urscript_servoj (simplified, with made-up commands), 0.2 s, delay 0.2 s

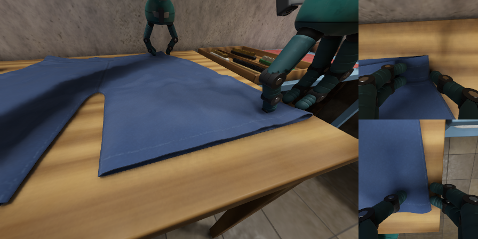R joints 80 65 -51 140 82 -99 163, 344 -166 817, 1 -1 -100, 29 -96 1, 35, tips 0 -27 145, 12 26 146, -12 26 146. L joints 98 23 -44 55 43 -93 142, 701 71 824, 30 11 -95, 19 -98 -5, 36, tips 0 27 146, 12 -26 147, -12 -26 146. Torso joints 383. Base. Head 0 40. Camera 180 0 916, 77 0 -64, 0 -100 0
right: servoj([1.3924, 1.1369, -0.8908, 2.4405, 1.4322, -1.7315, 2.8476])
right: rq_move(183)
right: set_thumb([0.000, -0.027, 0.145])
right: set_index([0.012, 0.026, 0.146])
right: set_middle([-0.012, 0.026, 0.146])
left: servoj([1.7162, 0.4098, -0.7664, 0.9556, 0.7521, -1.6256, 2.4823])
left: rq_move(182)
left: set_thumb([0.000, 0.027, 0.146])
left: set_index([0.012, -0.026, 0.147])
left: set_middle([-0.012, -0.026, 0.146])
set_torso([0.383])
set_base([0.000, 0.000, 0.0000])
set_head([0.0013, 0.6990])

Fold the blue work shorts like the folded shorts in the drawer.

right: servoj([1.3857, 1.1367, -0.8962, 2.4389, 1.4209, -1.7281, 2.8452])
right: rq_move(182)
left: servoj([1.7228, 0.3987, -0.7679, 0.9264, 0.7531, -1.6201, 2.4709])
left: rq_move(183)
left: set_thumb([0.000, 0.027, 0.145])
left: set_middle([-0.012, -0.026, 0.147])
set_base([0.000, 0.000, 0.0001])
